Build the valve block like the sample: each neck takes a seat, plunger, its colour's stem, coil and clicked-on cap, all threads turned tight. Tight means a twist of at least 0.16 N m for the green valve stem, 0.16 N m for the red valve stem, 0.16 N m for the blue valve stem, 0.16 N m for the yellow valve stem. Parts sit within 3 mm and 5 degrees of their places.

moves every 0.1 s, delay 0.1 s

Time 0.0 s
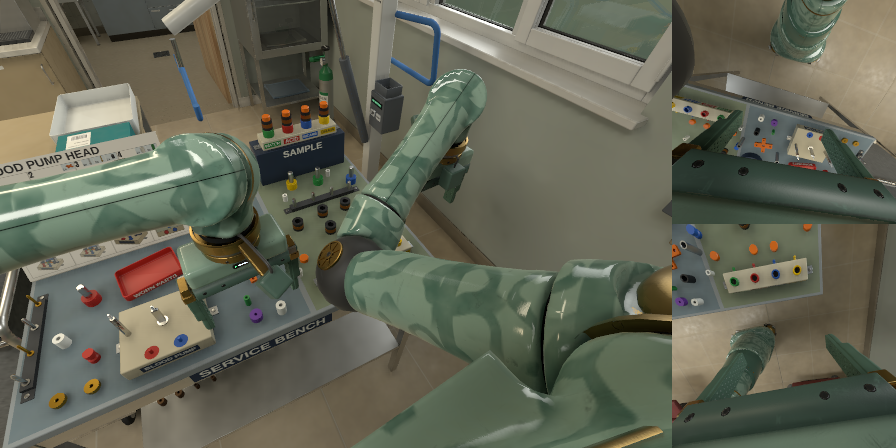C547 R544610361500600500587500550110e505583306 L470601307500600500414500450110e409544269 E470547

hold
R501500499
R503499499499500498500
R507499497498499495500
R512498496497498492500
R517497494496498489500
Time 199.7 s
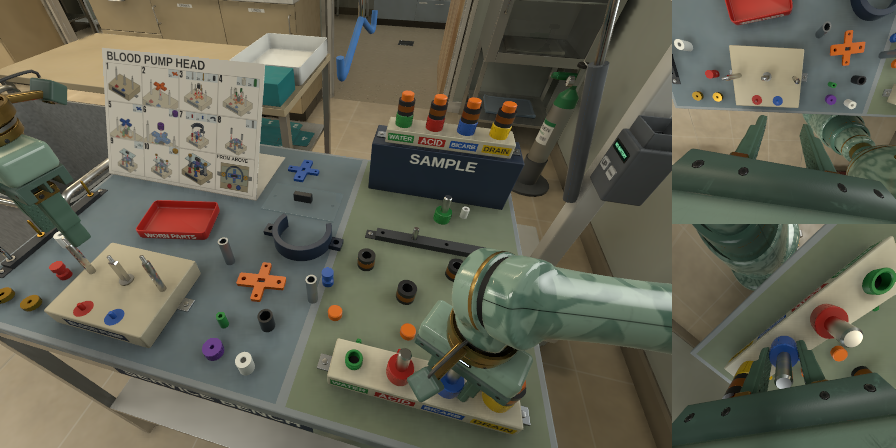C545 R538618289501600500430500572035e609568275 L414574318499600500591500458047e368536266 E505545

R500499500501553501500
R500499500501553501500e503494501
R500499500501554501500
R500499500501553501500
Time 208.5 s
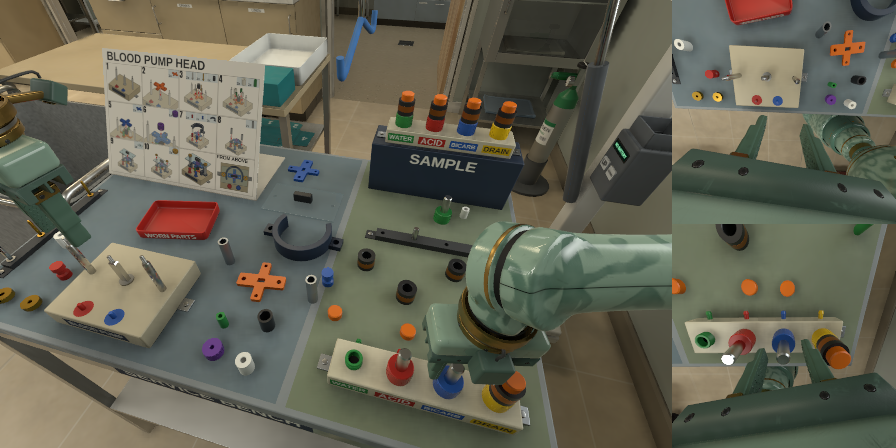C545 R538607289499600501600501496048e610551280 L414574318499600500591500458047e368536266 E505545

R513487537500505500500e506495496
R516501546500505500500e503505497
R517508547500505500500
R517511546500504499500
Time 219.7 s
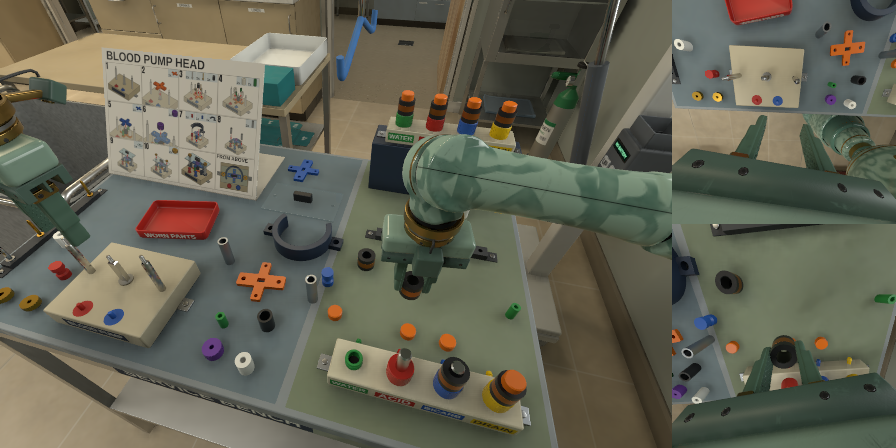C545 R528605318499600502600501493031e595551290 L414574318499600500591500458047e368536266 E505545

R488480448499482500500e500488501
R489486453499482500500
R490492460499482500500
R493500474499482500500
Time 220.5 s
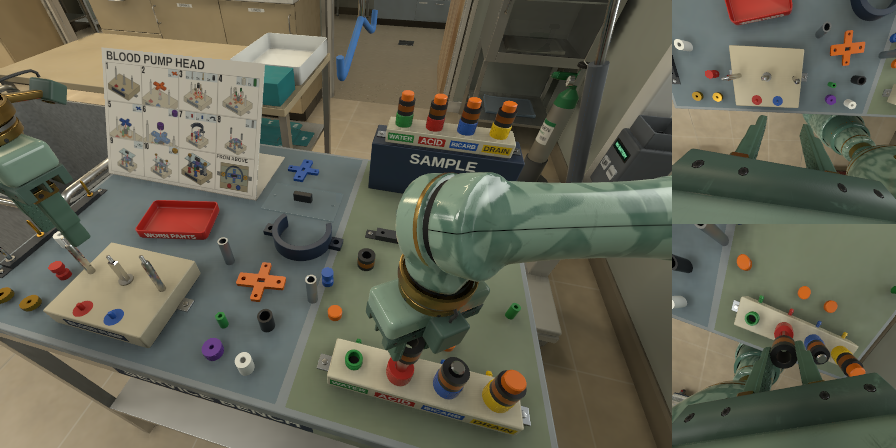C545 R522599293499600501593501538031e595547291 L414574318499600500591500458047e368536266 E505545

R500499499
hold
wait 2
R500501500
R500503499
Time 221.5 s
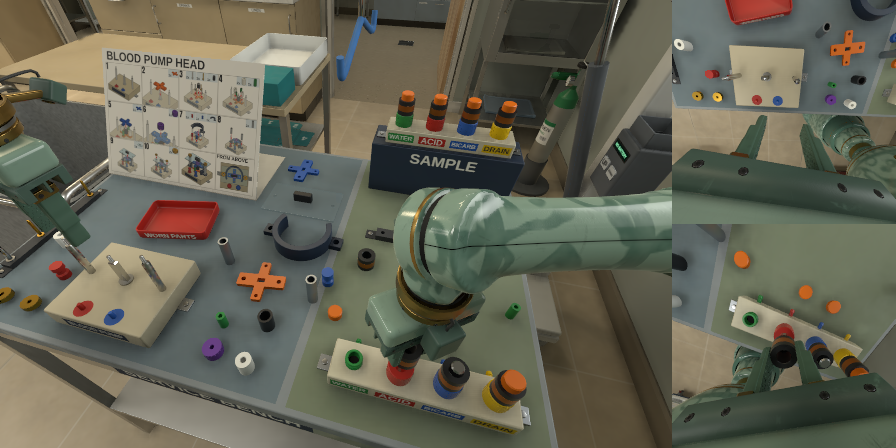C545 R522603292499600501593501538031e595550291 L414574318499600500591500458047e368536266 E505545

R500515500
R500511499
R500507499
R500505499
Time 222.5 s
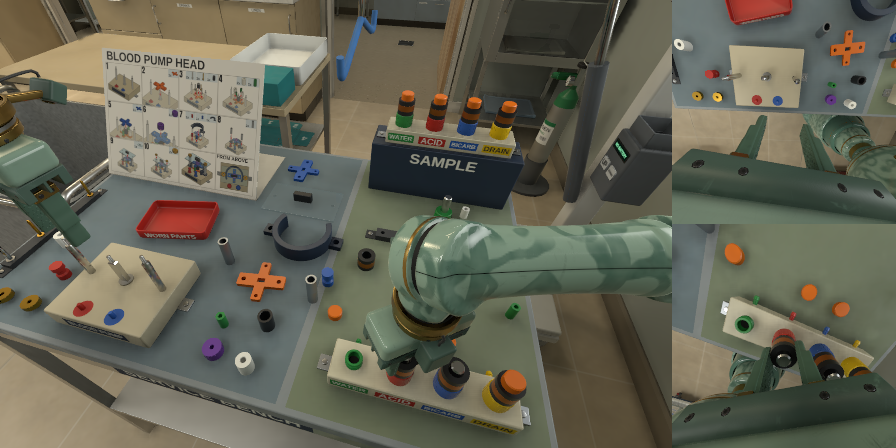C545 R522610293499600501593501538031e595557289 L414574318499600500591500458047e368536266 E505545

hold
R500499499
hold
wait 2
R500489500500507500500
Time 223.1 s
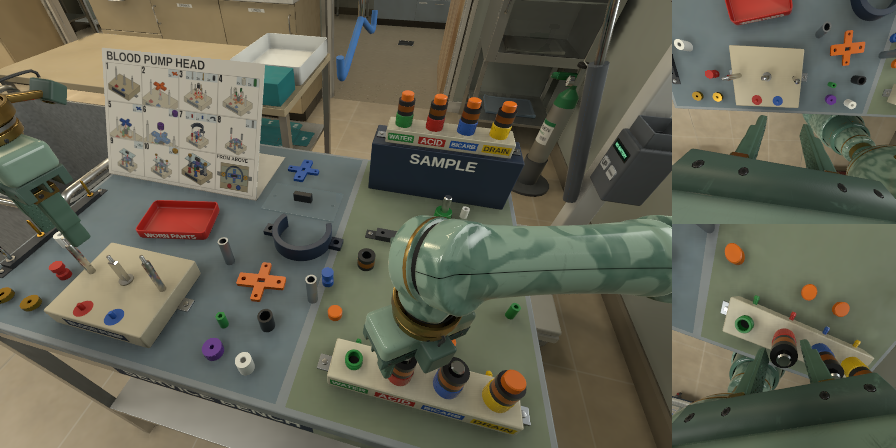C545 R522610292499600501593501538045e595557289 L414574318499600500591500458047e368536266 E505545

R501479501500514500500
R503476505500517500500
R505481512499517500493
R508495520499517500500e506497497
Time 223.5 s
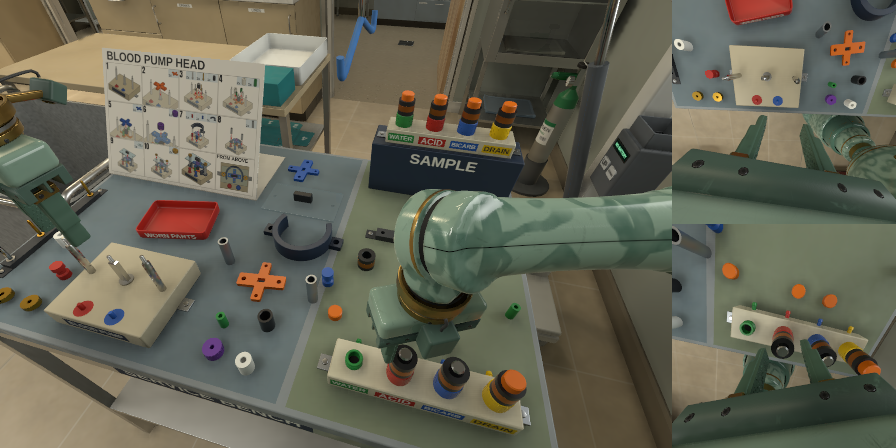C545 R523602294499600501598501519045e596550290 L414574318499600500591500458047e369536266 E505545

R509509525500516500500
R510517526500516500500
R510520525500517500500
R509522523500517500500
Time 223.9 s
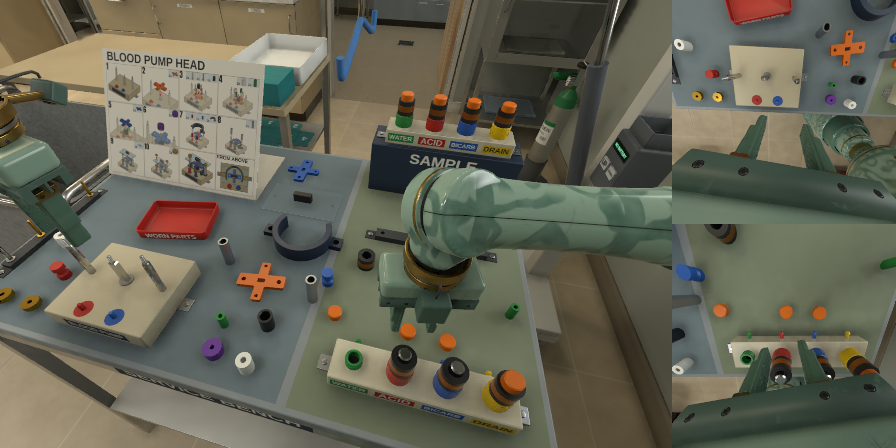C545 R527607305499600500600501494038e597551289 L414574318499600500591500458047e368536266 E505545

R508523520501516500500
R505526512501510500500
R502528505
R501523501
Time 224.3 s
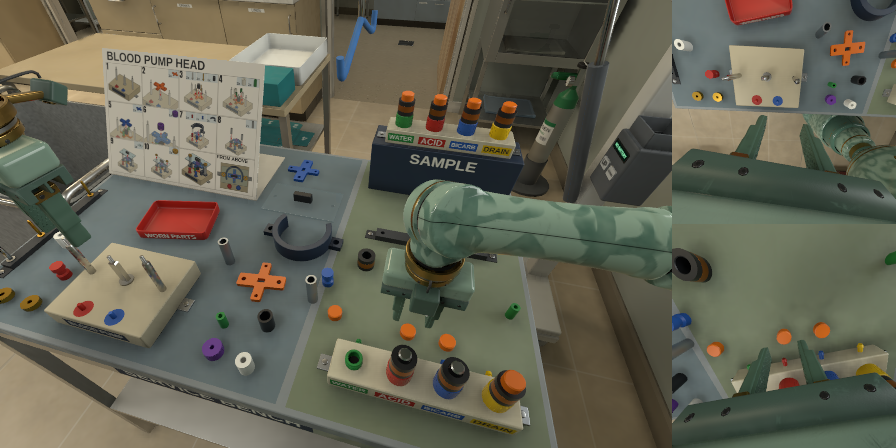C545 R530617312499600500597501475038e598556288 L414574318499600500591500458047e368536266 E505545

R500514499
R500506499
hold
hold
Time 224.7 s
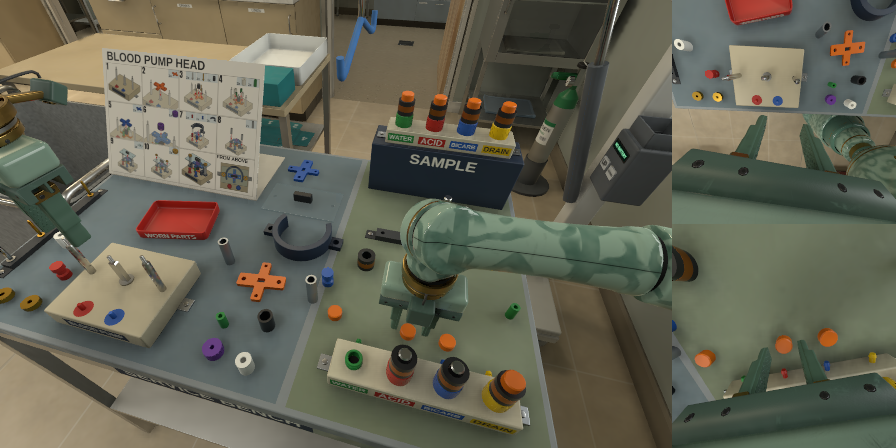C545 R530623312499600500597501476038e597561287 L414574318499600500591500458047e368536266 E505545

hold
R500500499500501500500
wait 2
R500499500
R500500500
R500506500
R500512499
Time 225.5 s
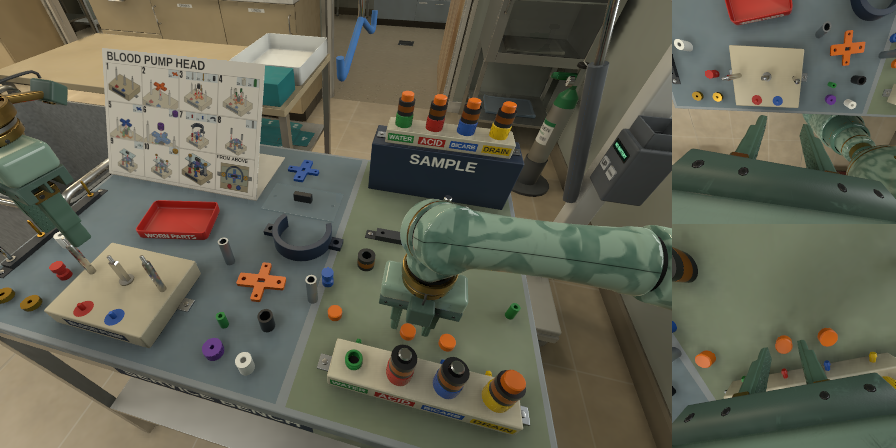C545 R530623312499600500597501475038e597561287 L414574318499600500591500458047e368536266 E505545

R500512499
R500508499
hold
R500501500
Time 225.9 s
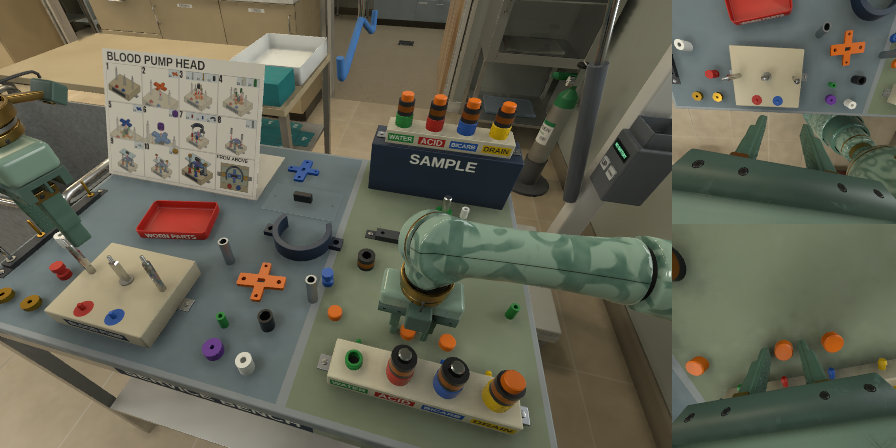C545 R530628312499600500597501475038e597564286 L414574318499600500591500458047e368536266 E505545

hold
R500500500500500500475
hold
R500499499
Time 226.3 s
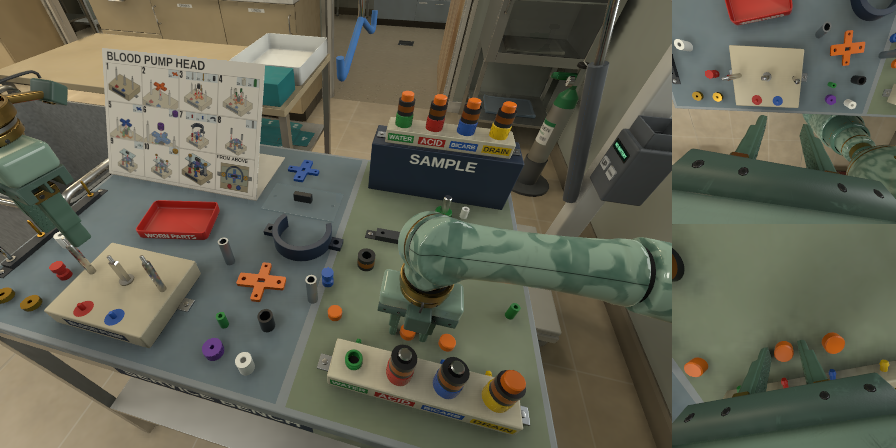C545 R530628312499600500597501475026e597564286 L414574318499600500591500458047e368536266 E505545

hold
hold
hold
R500487499
R499474497e503487503
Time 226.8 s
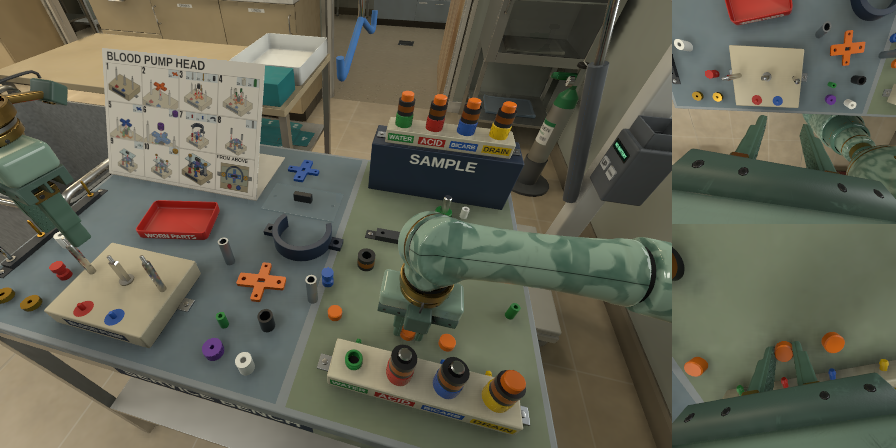C545 R530628312499600500597501475024e597564286 L414574318499600500591500458047e368536266 E505545

R496462490500497500500
R493457481500493500500
R490457473499490500500
R488462467499488500500
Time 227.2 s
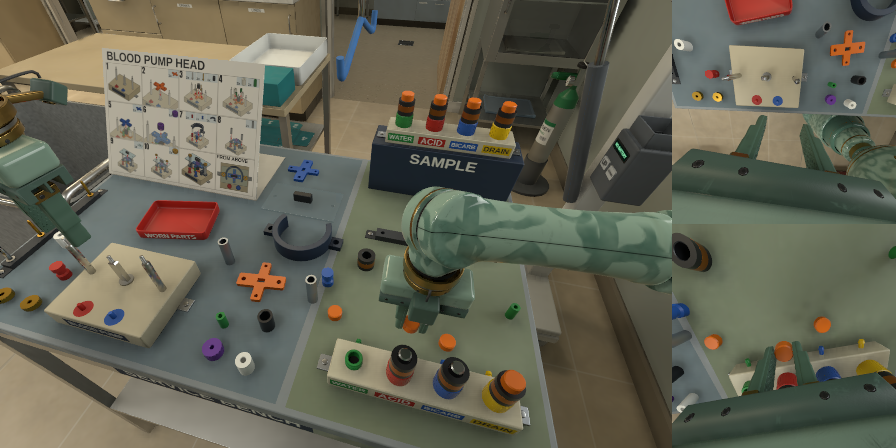C545 R528613308499600501598502480024e598555288 L414574318499600500591500458047e368536266 E505545

R488470467499486499500
R490479471499485499500
R493493482499486500500e494500503
R497504492500487500500
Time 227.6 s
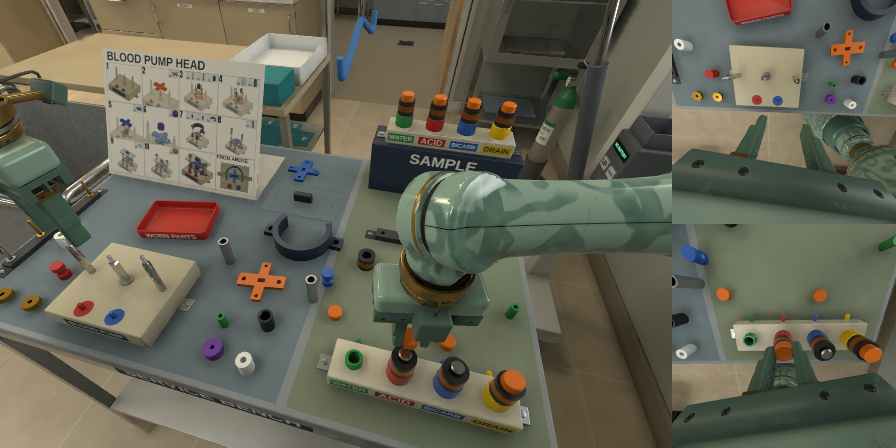C545 R523600295499600500600501500024e596545291 L414574318499600500591500458047e368536266 E505545

R499505497500492500500
hold
hold
R500500499
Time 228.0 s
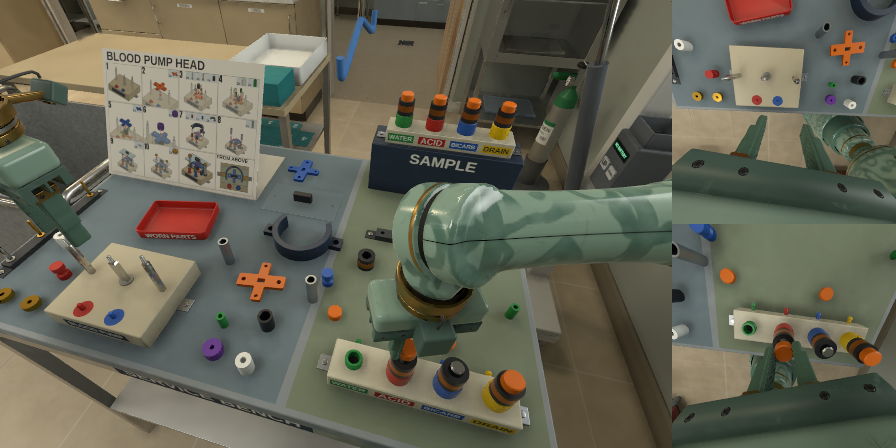C545 R522601293499600500599501511024e595548291 L414574318499600500591500458047e368536266 E505545

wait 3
R500501500
R500503500
R500507499
R500509499
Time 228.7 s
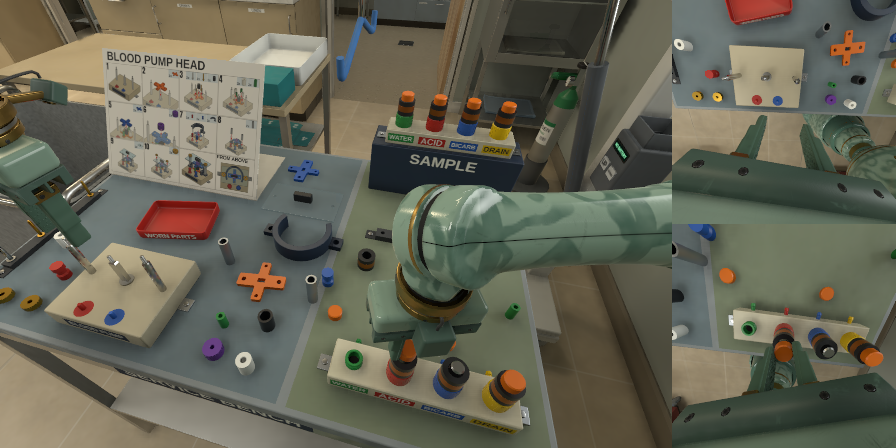C545 R522602293499600500599501511024e595548291 L414574318499600500591500458047e368536266 E505545

R500508499
R500505499
R500502499
hold
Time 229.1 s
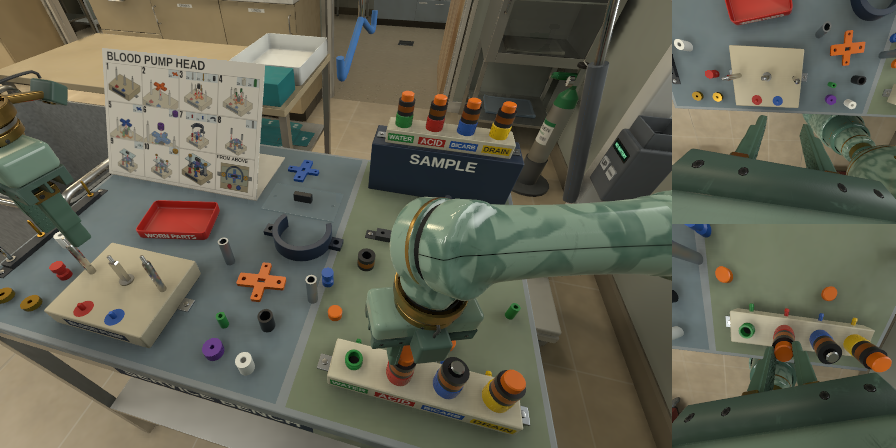C545 R522605293499600500599501511024e595551291 L414574318499600500591500458047e368536266 E505545

hold
R500500500
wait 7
R500500500500500500510
hold
hold
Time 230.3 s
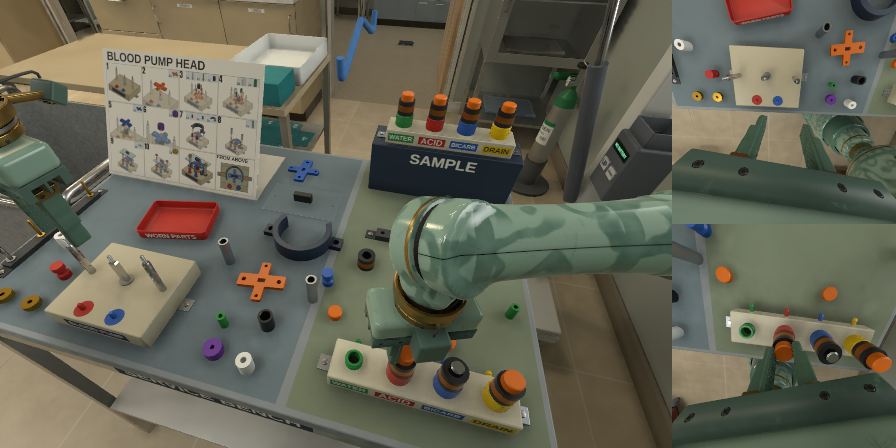C545 R522605293499600500599501511032e595551291 L414574318499600500591500458047e368536266 E505545

hold
R500498499
R500495499
R500492499
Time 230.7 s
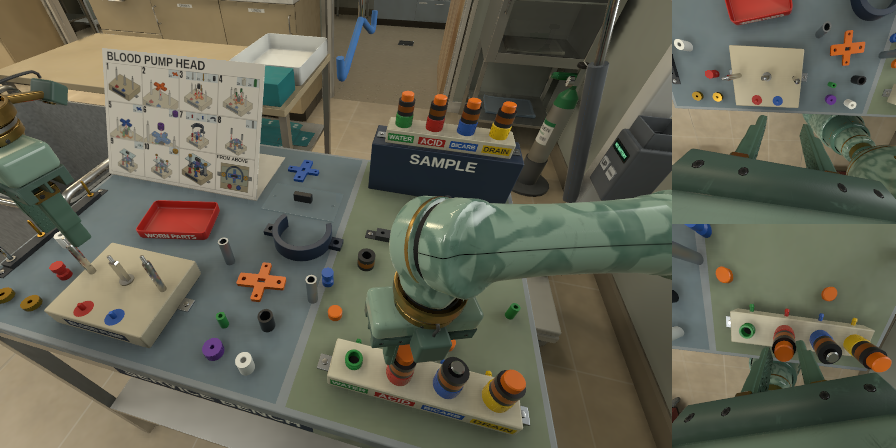C545 R522605293499600500599501511034e595550291 L414574318499600500591500458047e368536266 E505545

R500491500
R500492500
hold
R500498500
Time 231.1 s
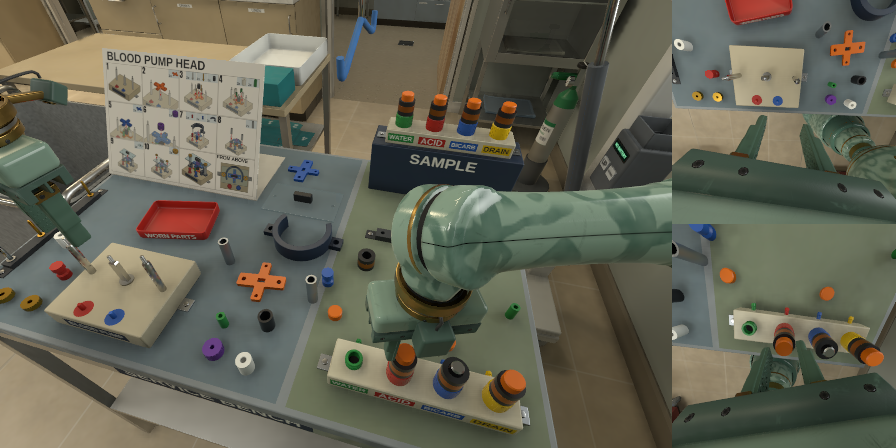C545 R522602293499600500599501511034e595548291 L414574318499600500591500458047e368536266 E505545

R500499500500500500479
hold
hold
R500501499
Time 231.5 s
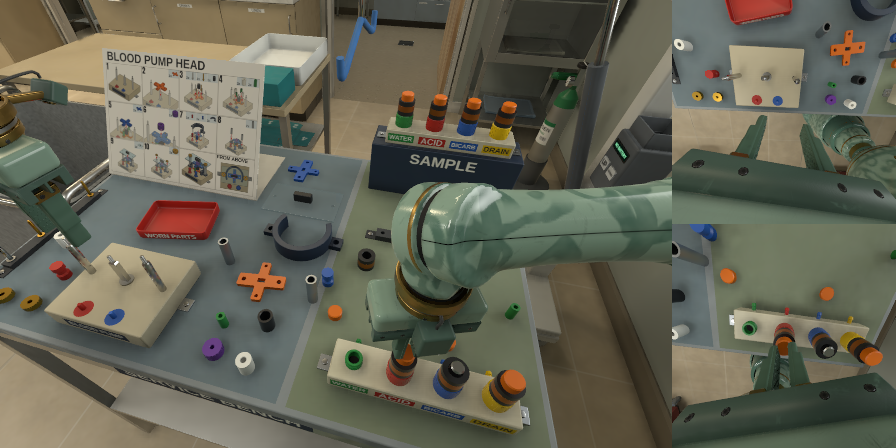C545 R522601293499600500599501511013e595547291 L414574318499600500591500458047e368536266 E505545

R500504499
R500506499
R500506500
R500508500
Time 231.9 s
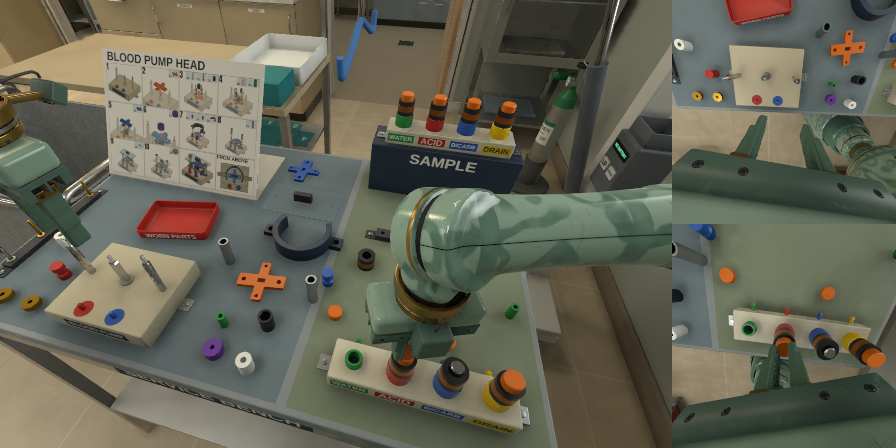C545 R522603293499600500599501511013e595548291 L414574318499600500591500458047e368536266 E505545

R500510500
R500511500
hold
hold
R502499501499505500500
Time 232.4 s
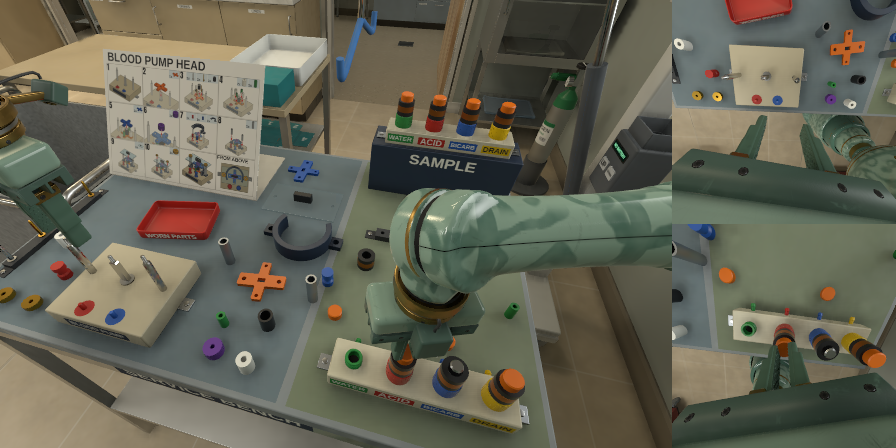C545 R522603293499600501599501511013e594548292 L414574319499600500591501458047e368536267 E505545

R506489503500509500525
R521485513500512501500e519490490
R535491522500512501500e532497481
R543504526500512500500e534506477
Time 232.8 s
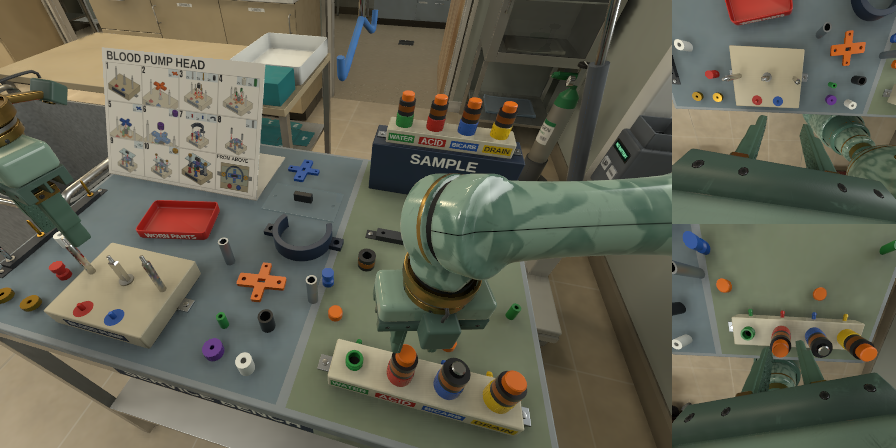C545 R526599295499600500600501500038e599545289 L414574318500600500591500458047e369536266 E505545

R541516526500512500500
R531530520500512500500
R521540513500511499500
R511542506501507499500
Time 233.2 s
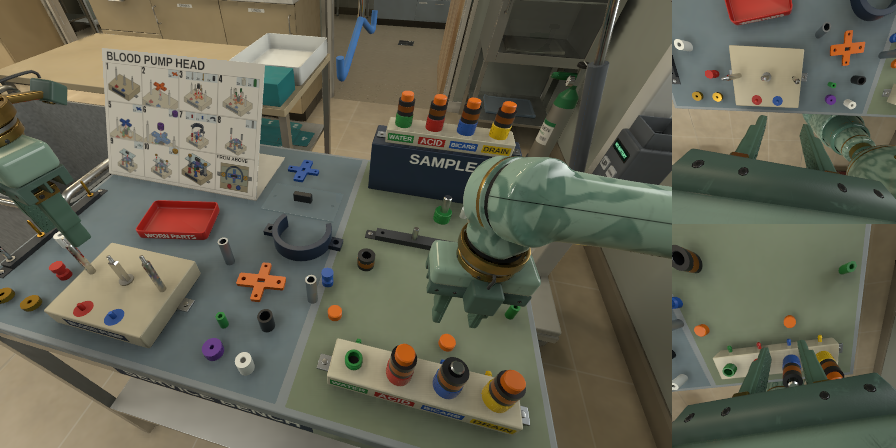C545 R542606306498600500598502482038e610550280 L414574318499600500591500458047e368536266 E505545

R503537502501503500500
R499525500501501500500
R499515499
R500507499
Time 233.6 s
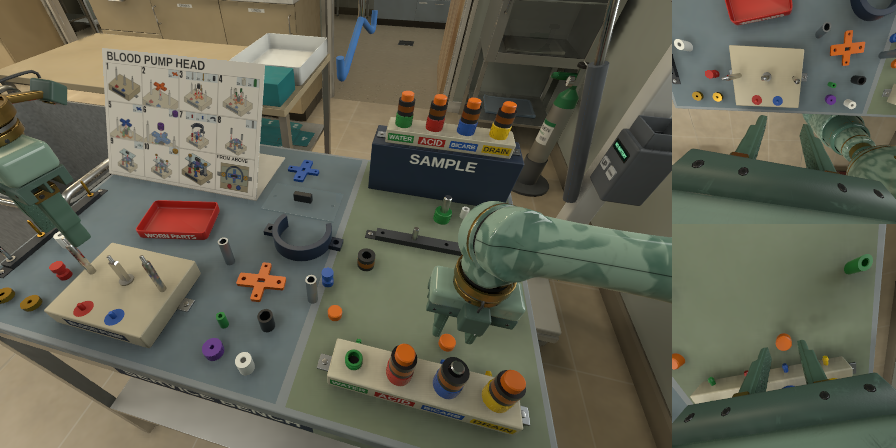C545 R545621307499600500597501476038e611559277 L414574318499600500591500458047e368536266 E505545

hold
hold
hold
hold
R499506500
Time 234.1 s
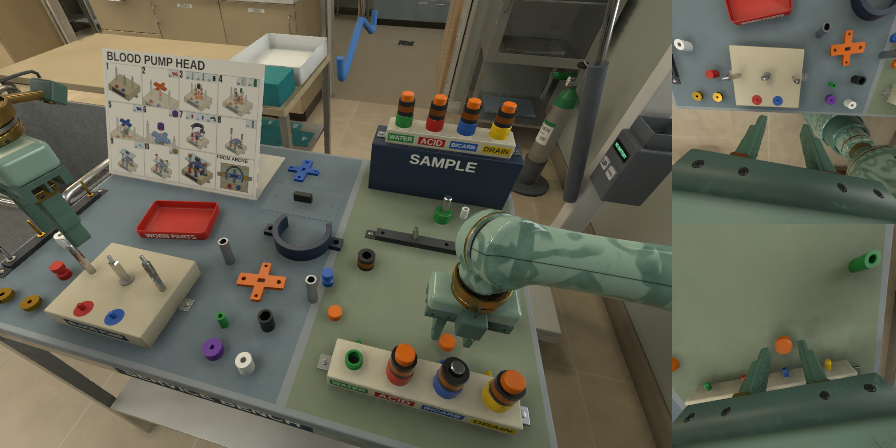C545 R545623307499600501597501476038e611560277 L414574318499600500591500458047e368536266 E505545

R499512500
R500512499
R501508499
hold
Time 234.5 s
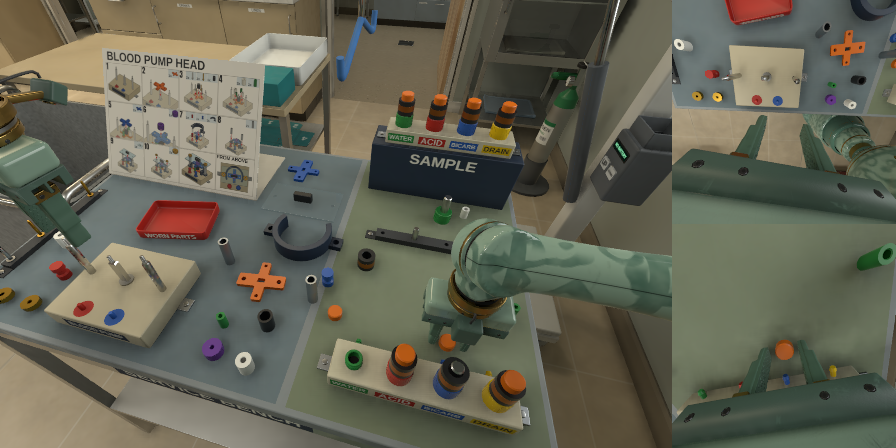C545 R545627307499600501597501476038e610563277 L414574318499600500591500458047e368536266 E505545

R500501499
R500500500500500500475
hold
hold
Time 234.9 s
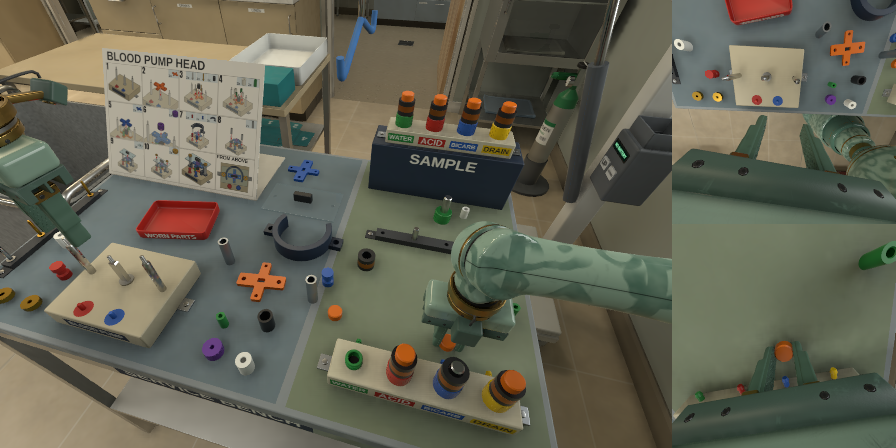C545 R545628307499600500597501476024e610563277 L414574318499600500591500458047e368536266 E505545

hold
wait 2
R500486499
R499472497500499500500
R496462490500495500500
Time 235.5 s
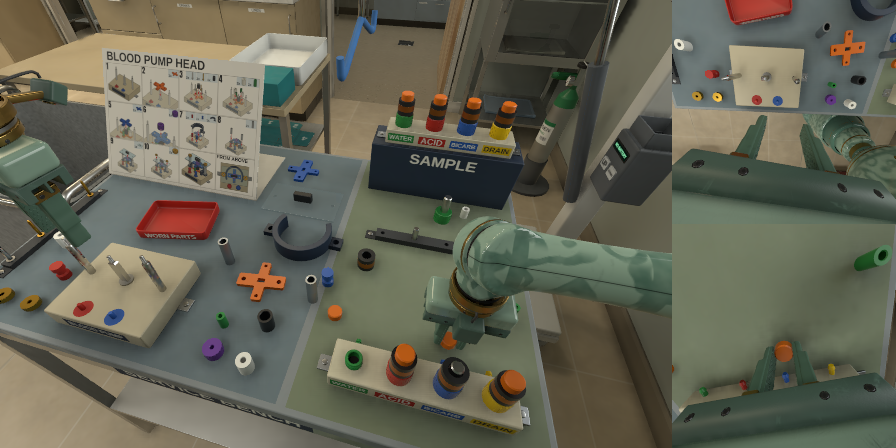C545 R545624307499600501597501476024e610562277 L414574318499600500591500458047e368536266 E505545

R493458482499490500500
R492460475499485500500e502479504
R491464470500483500500e500483503
R490471469500482500500e497483505
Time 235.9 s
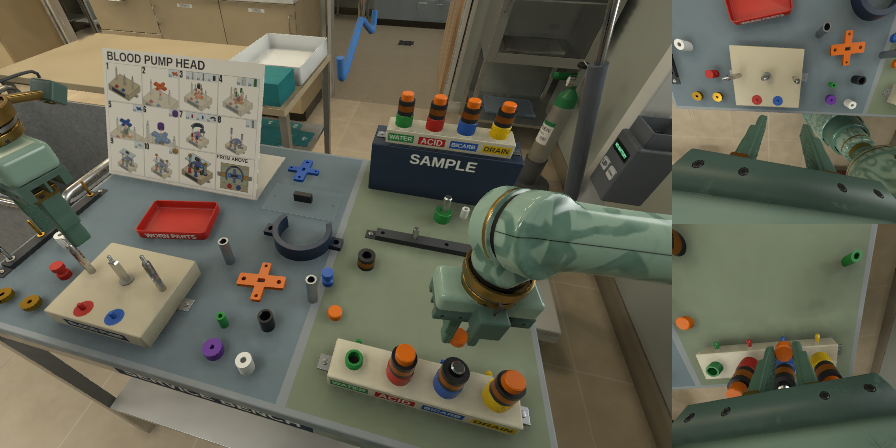C545 R542607299499600501600501492024e612552278 L414574318499600500591500458047e368536266 E505545

R490478472499481499500e495485507
R493491481499480499500
R496502490499481500500
R499505496499489500500
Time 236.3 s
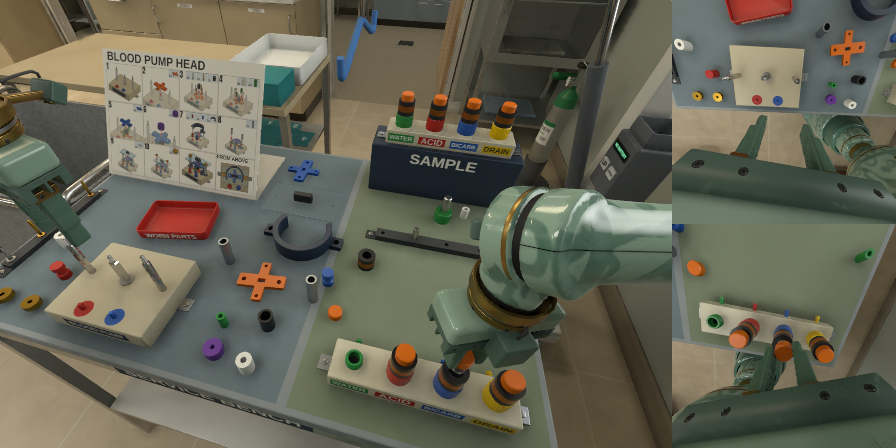C545 R539600289500600500598500520024e611547281 L414574318499600500591500458047e369536266 E505545

R500502499500496500500
hold
hold
R500500499
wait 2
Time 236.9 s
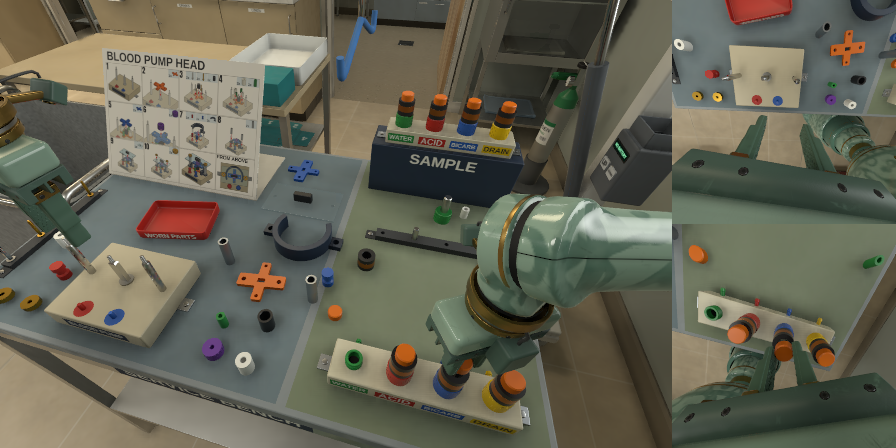C545 R538601289499600500596501527024e610549281 L414574318499600500591500458047e368536266 E505545

hold
R500501499
R500503499
R500506499
R500509499
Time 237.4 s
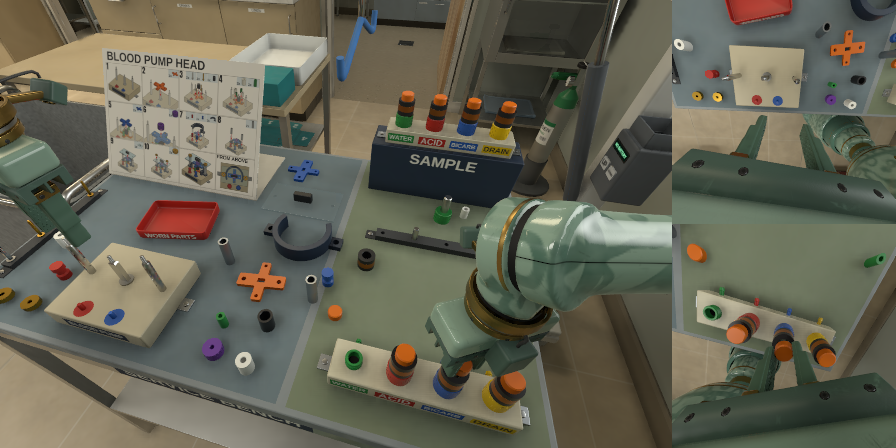C545 R538602288499600500596501527024e610549280 L414574318499600500591500458047e368536266 E505545

R500508500
R500505500
R500502499
hold
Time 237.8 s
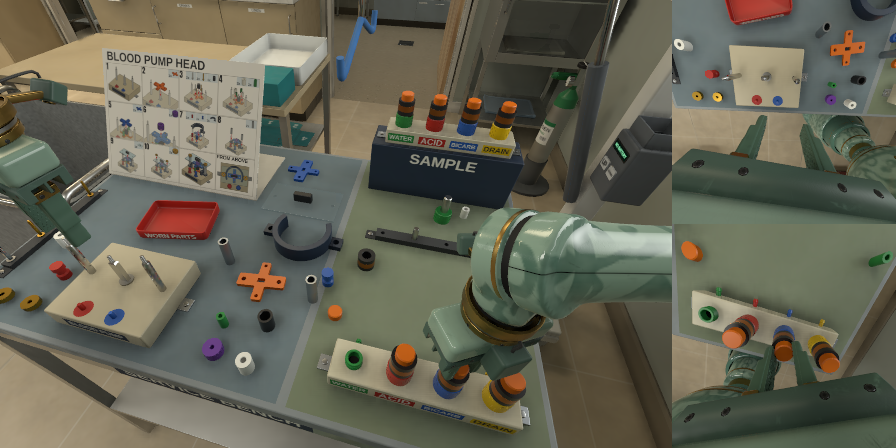C545 R538605289499600500596500527024e610551280 L414574318499600500591500458047e368536266 E505545

hold
R500500500
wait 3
R500500499500500500511
hold
hold
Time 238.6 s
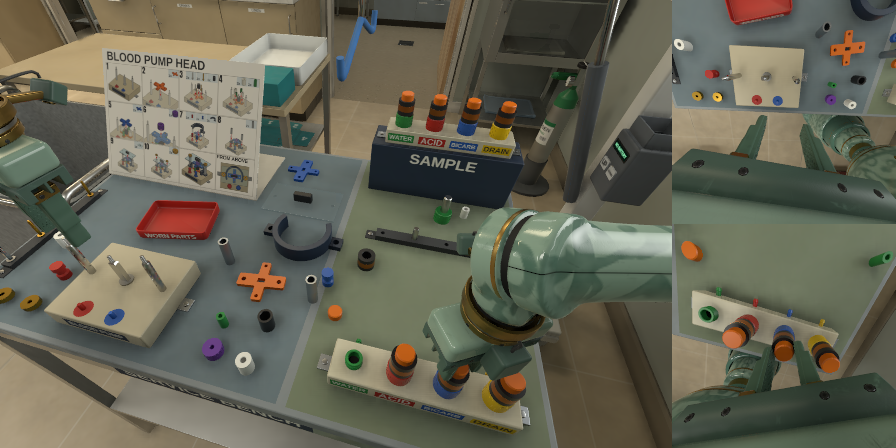C545 R538605288499600500596501527035e610551280 L414574318499600500591500458047e368536266 E505545

hold
R500498500
R500495500
R500492500
R500491499
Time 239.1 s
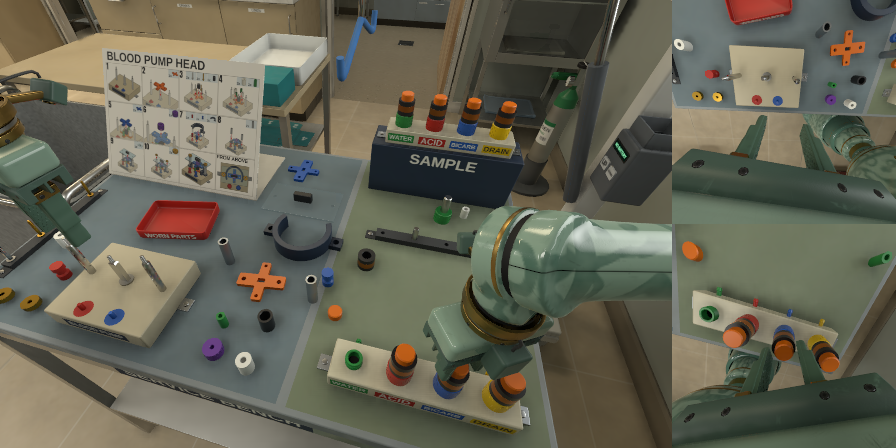C545 R538604288499600500596501527035e610551280 L414574318499600500591500458047e368536266 E505545

R500493499
R500496500
hold
hold
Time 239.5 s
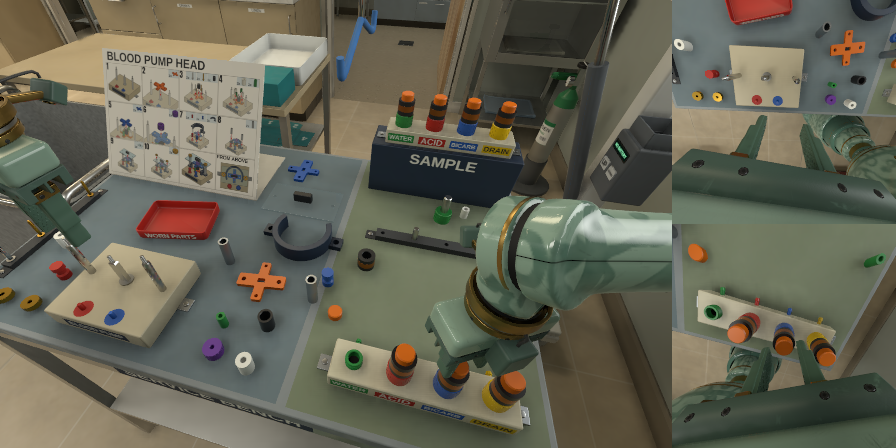C545 R538601288499600500596501527035e610548281 L414574318499600500591500458047e368536266 E505545

R500500499500500500478
hold
hold
hold
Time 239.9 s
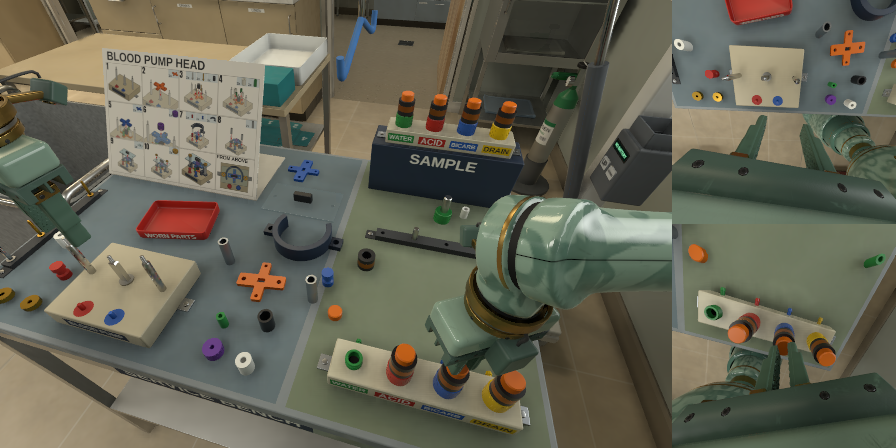C545 R538601288499600500596501527013e610548281 L414574318499600500591500458047e368536266 E505545

R500500500
R500503500
R500505500
R500506499
R500507499
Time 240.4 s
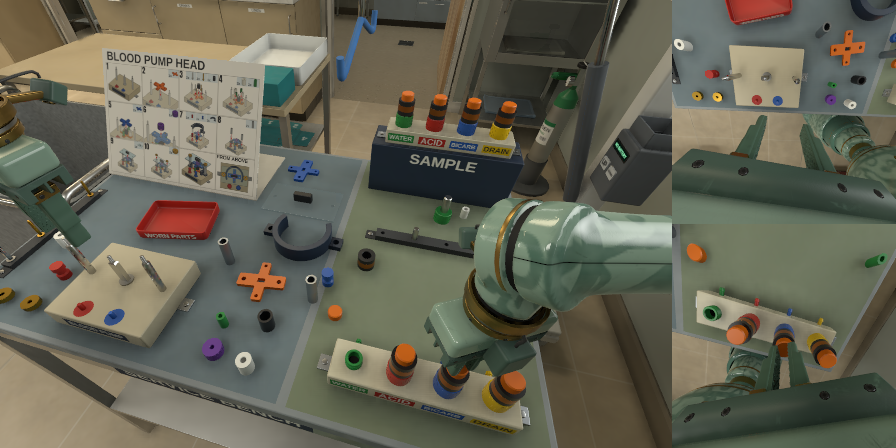C545 R538602289499600500596501527013e610549281 L414574318499600500591500458047e368536266 E505545

R500510499
R500511500
hold
hold
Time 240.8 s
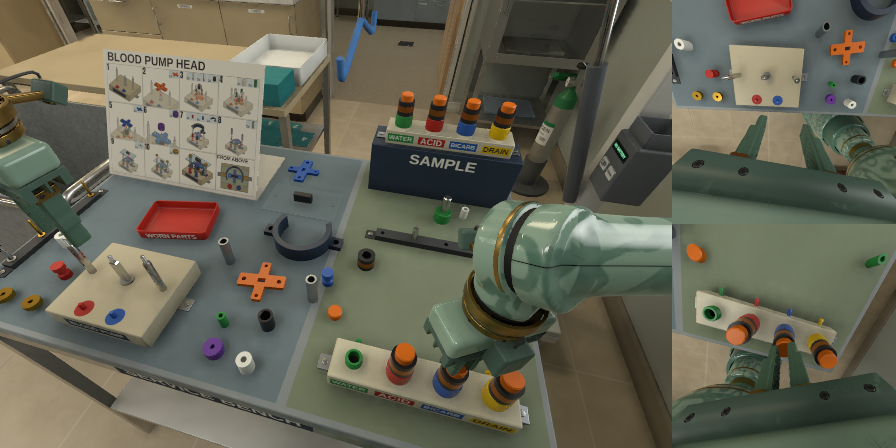C545 R538603289499600501596500527013e610550281 L414574319499600500591500458047e368536267 E505545

R500501500
R501492503
R501483515
R502480527
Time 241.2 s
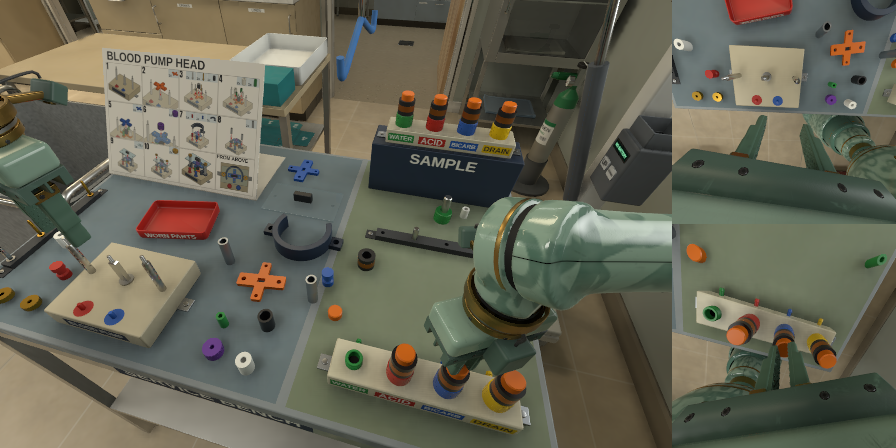C545 R538602289500600500596500527013e610548281 L414574318499600500591500458047e368536266 E505545

R503486530e498495502
R503493527e497501502
R502497520
R501498511
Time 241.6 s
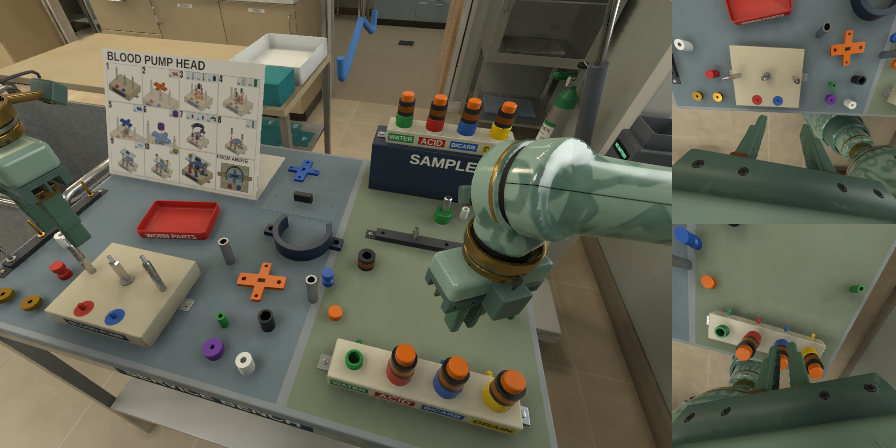C545 R539596301499600500596501527013e609545282 L414574318499600500591500458047e368536266 E505545

R500499505
hold
hold
hold
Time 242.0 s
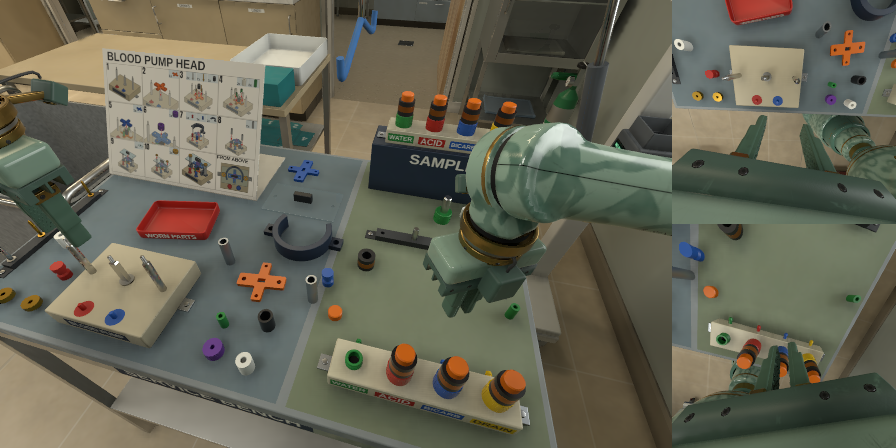C545 R539596304499600500596501527013e608545282 L414574318499600500591500458047e368536266 E505545

B500500504
B500500516
B500500533
B500499549
B500499560
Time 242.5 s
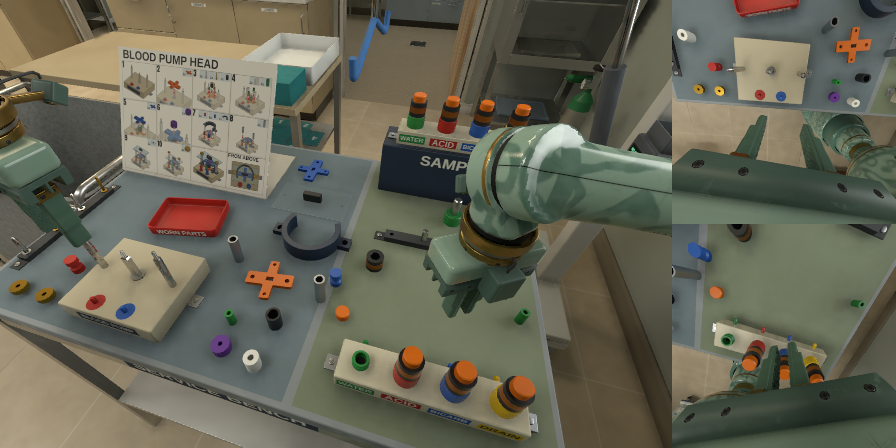C545 R539596304499600500596501527013e608545282 L414574318499600500591501458047e368536266 E505545

B501499566
B501499566
B500499562
B500500551
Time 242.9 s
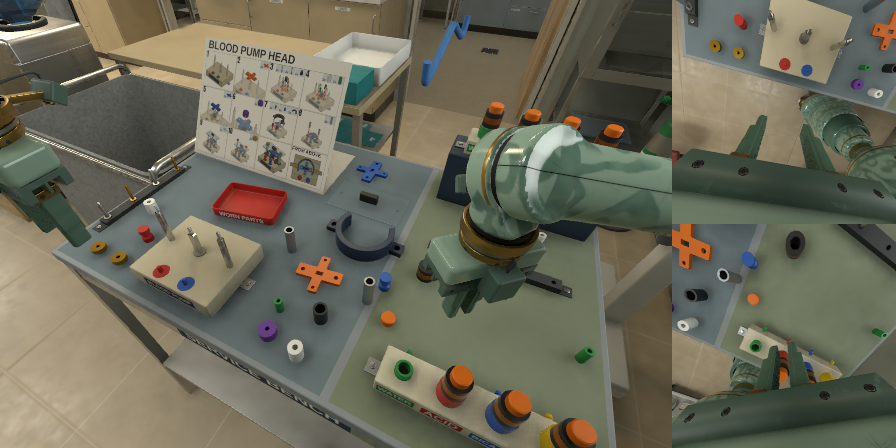C545 R539596304499600500596501527013e608545282 L414574318499600500591500458047e368536266 E505545

B500500536
B500500520
hold
hold
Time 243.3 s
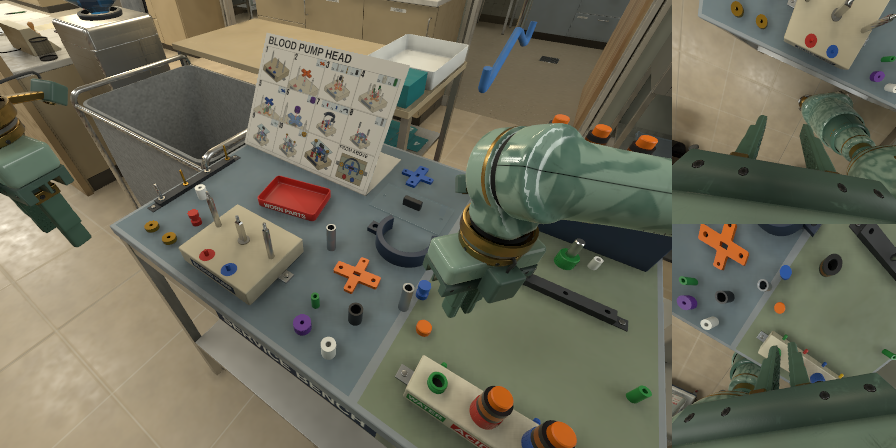C545 R540596304500600500596500527013e609545282 L414575318500600500591500458047e369536266 E505545

hold
hold
hold
E490502
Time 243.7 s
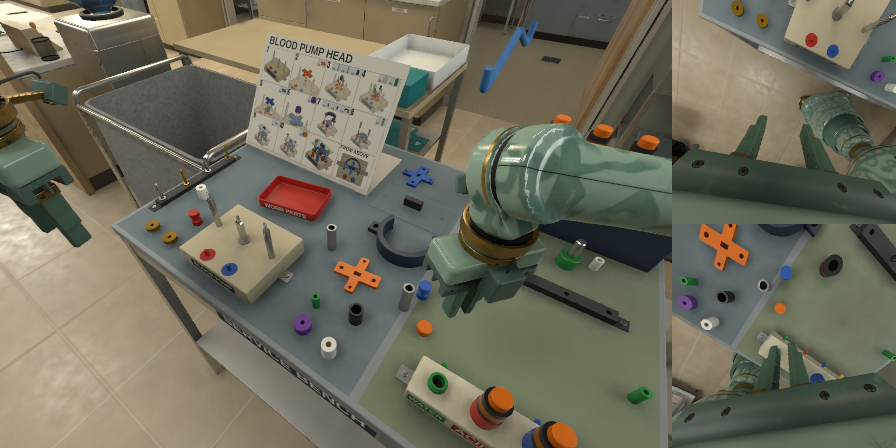C545 R539596304499600500596501527013e608545282 L414574318499600500591500458047e368536266 E505545

E466506
E432511
E400516
E380519
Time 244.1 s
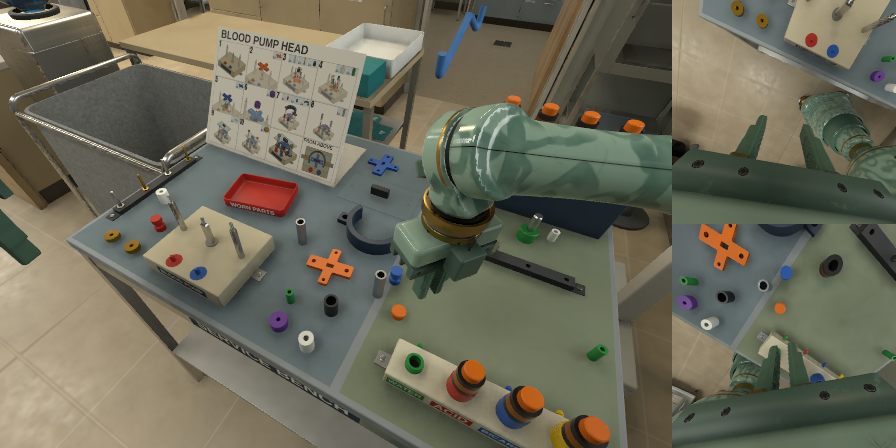C547 R526595310499600500591501543013e598545300 L401574303499600500596500474047e364536244 E495547

E378520
E393517
E425512
hold
